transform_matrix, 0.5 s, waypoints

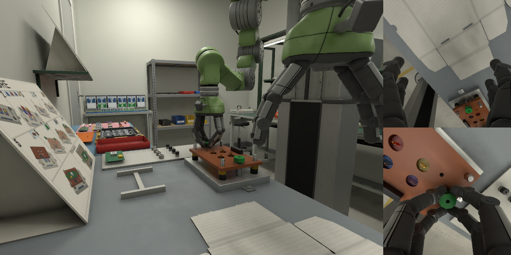R 351 -7 72, 0 0 -100, 67 -75 0, 5, tips 19 -8 147, 18 13 147, -18 7 147, -18 -6 147. L 404 398 174, 0 0 -100, 83 -56 0, 126, tips 18 74 147, 18 -74 147, -18 -74 147, -18 74 147. Base. Camera 661 585 228, -38 -91 -16, -92 39 -1
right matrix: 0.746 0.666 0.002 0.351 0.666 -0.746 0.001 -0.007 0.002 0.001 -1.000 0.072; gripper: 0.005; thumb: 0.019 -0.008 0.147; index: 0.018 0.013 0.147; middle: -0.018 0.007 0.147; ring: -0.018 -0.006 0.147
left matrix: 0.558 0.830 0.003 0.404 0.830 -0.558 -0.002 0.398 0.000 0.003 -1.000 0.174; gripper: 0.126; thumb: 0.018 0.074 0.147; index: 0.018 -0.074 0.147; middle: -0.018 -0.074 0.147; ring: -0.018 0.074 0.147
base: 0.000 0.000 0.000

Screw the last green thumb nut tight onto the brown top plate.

right matrix: 1.000 -0.026 -0.001 0.351 -0.026 -1.000 -0.001 -0.008 -0.001 0.001 -1.000 0.072; gripper: 0.000; thumb: 0.019 0.004 0.141; index: 0.018 -0.005 0.139; middle: -0.018 -0.010 0.139; ring: -0.018 0.010 0.138
left matrix: 0.558 0.830 0.002 0.404 0.830 -0.558 -0.001 0.398 0.000 0.003 -1.000 0.174
base: -0.001 0.000 0.000
